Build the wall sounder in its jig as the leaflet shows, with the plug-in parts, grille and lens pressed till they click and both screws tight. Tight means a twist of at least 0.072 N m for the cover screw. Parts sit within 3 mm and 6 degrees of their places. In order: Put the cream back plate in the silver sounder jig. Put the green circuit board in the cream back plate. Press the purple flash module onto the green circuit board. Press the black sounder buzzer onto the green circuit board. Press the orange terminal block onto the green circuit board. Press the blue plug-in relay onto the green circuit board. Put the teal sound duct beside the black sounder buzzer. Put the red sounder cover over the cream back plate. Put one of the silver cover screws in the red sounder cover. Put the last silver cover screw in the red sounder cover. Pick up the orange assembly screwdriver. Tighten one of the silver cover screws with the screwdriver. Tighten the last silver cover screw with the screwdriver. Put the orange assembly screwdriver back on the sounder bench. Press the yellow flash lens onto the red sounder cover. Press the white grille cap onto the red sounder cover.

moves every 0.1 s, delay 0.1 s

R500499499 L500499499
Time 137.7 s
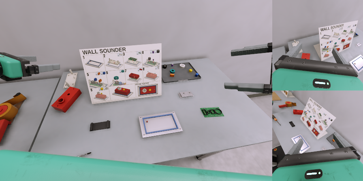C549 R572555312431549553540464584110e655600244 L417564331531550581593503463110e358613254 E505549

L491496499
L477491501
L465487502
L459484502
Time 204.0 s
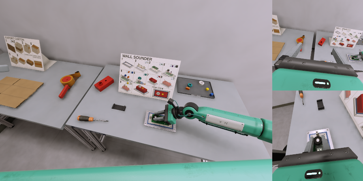C549 R531662330425564517522499598028e647600272 L385556318521550584597503474110e355612235 E498549

hold
hold
hold
R499498499
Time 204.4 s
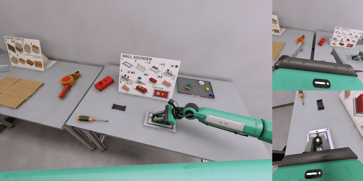C549 R531662330425564518522499598028e647600272 L385557318521550584597503474110e355612235 E498549

R499492499
R499491499
hold
R501498499
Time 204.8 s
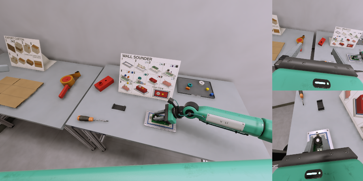C549 R531660330426565517522500598028e648600272 L385556318521550584597503474110e355612235 E498549

hold
hold
hold
hold
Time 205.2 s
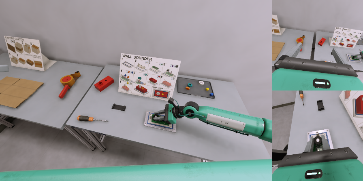C549 R531660330426565517522500598028e648600272 L385556318521550584597503474110e355612235 E498549

hold
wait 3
R500500498500499497500
R500502499499499494500
R500502499498500493500
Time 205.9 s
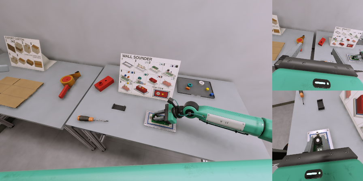C549 R531660330427567516521499598028e647600273 L385556318521550584597503474110e355612235 E498549

R500502499498500494500
hold
hold
R501499499
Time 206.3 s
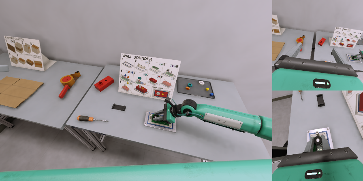C549 R531661330432572515521500598028e646600275 L385556318521550584597503474110e355612235 E498549

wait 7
R501500499
R501502499
R501504499
R500505499
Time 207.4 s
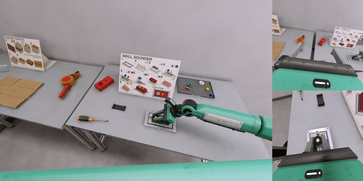C549 R531661330432572515521500598028e646600275 L385556318521550584597503474110e355612235 E498549

R500505499
R500503499
Re499498503
hold
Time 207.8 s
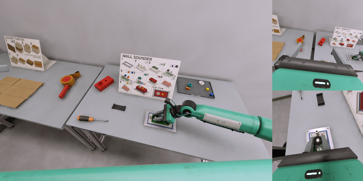C549 R531663330432571515521499598028e646601275 L385556318521550584597503474110e355612235 E498549

hold
R501506499
R501510499
hold
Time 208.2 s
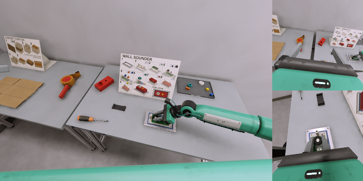C549 R531663330431571515521499598028e646600276 L385557318521550584597503474110e355613235 E498549

hold
hold
R500506499
R500503499
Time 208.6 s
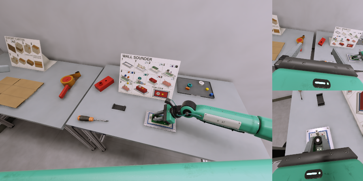C549 R531663330431571515521499598028e646600276 L385557318521550584597503474110e355613235 E498549

R500500499
R500497499
hold
R500497499
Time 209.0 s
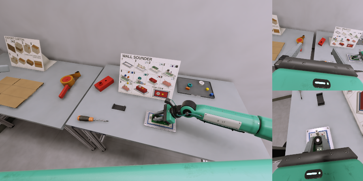C549 R531663330432572515521500598028e646600275 L385557318521550584597503474110e355612235 E498549

hold
hold
R500501499
R500503499500500500513
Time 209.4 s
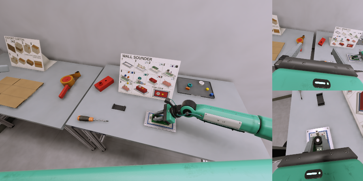C549 R531662330432572515521500598028e646600275 L385557318521550584597503474110e355612235 E498549

hold
hold
hold
R501500499
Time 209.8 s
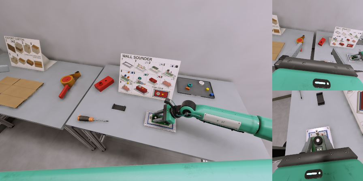C549 R531664330432572515521500598041e646600275 L385557318521550584597503474110e355613235 E498549

hold
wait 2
R500491499500501500500
R503483501500503500500
R514478507500509499500
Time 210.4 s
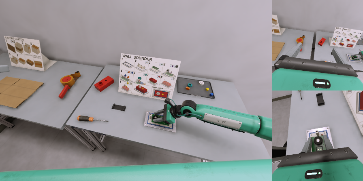C549 R531661330432572516522500598041e646600275 L385557318521550584597503474110e355613235 E498549

R526481513499515499505
R533487517500518499500
R535493518500519499500
R536497519499519499500
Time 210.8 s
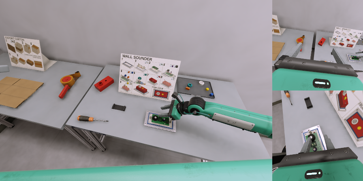C549 R542655336438573529543500590046e651594270 L385557318521550584597503474110e355613235 E498549

R535499519499519499500
R534499518500519499500
R533499517500520499500
R531499518499519499500e504496494
